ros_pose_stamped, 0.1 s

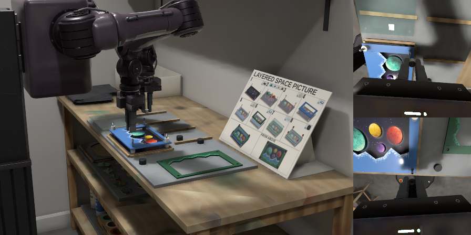R 297 53 113, 0 0 -100, 13 -99 0, 15. L 435 261 111, 0 0 -100, 100 0 0, 14. Base. Camera -222 -1423 609, 41 87 -28, 91 -42 0
right_pose: {position: {x: 0.2965, y: 0.0534, z: 0.1132}, orientation: {x: -0.998, y: -0.065, z: 0.000, w: 0.001}}
right_gripper: {position: 0.0148}
left_pose: {position: {x: 0.4347, y: 0.2608, z: 0.1112}, orientation: {x: 0.708, y: 0.706, z: 0.001, w: 0.000}}
left_gripper: {position: 0.0140}
base: {forward: 0.0000, left: 0.0000, turn_left: 0.000}

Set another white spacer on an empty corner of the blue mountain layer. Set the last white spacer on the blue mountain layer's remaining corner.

right_pose: {position: {x: 0.2963, y: 0.0530, z: 0.1131}, orientation: {x: -0.998, y: -0.066, z: 0.000, w: 0.001}}
right_gripper: {position: 0.0000}
left_pose: {position: {x: 0.4266, y: 0.2682, z: 0.1113}, orientation: {x: 0.708, y: 0.706, z: 0.000, w: -0.001}}
left_gripper: {position: 0.0004}
base: {forward: 0.0000, left: 0.0001, turn_left: 0.000}
